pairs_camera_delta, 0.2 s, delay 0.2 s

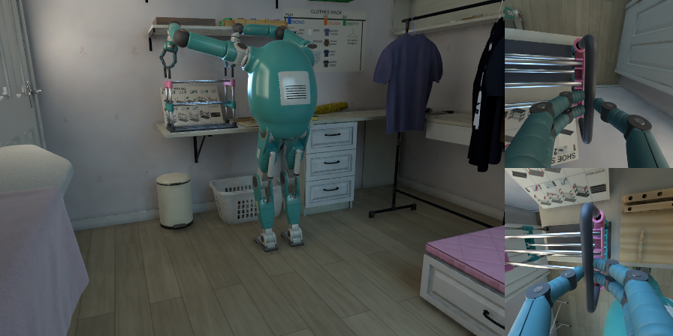R -152 -673 2345, -26 95 19, 90 16 40, 9, tips 0 -14 145, 12 13 146, -12 12 147. L -526 -630 2212, -24 95 20, -91 -15 -40, 9, tips 0 14 145, 12 -13 146, -12 -12 146. Base. Camera 1067, -2 -97 -24

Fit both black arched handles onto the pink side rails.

R: position x=+1 y=+17 z=+7 rotation rx=-2.8 ry=-0.9 rz=+0.2 grip=-9 thumb thumb_x=+0 thumb_y=+25 thumb_z=-13 index index_x=+0 index_y=-20 index_z=-10 middle middle_x=+0 middle_y=-22 middle_z=-10 | L: position x=+0 y=+19 z=+6 rotation rx=-0.8 ry=+0.2 rz=-1.5 grip=-9 thumb thumb_x=+0 thumb_y=-26 thumb_z=-14 index index_x=+0 index_y=+21 index_z=-10 middle middle_x=+0 middle_y=+22 middle_z=-11 | base forward=+0 left=+0 turn_left=+0.0
